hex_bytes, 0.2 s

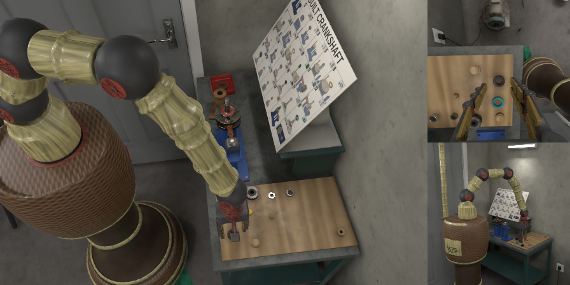R -11 1022 365, -1 100 1, -99 -1 -11, 59. Base. Camera 1096, -6 82 57, 100 7 0

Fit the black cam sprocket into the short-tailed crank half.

7FE80081E8008008008CA800800800
